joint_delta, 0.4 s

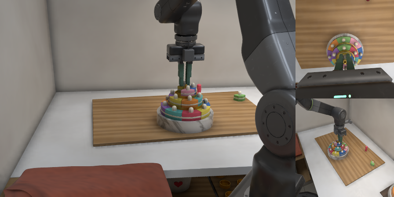R joints 29 39 81 0 59 15, 480 -312 140, 0 0 -100, -70 -72 0, 10. Torso joints 445. Base. Camera -46 599 462, 56 -76 -34, -80 -59 0

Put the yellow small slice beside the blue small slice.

R500500501500499500516 B500500500
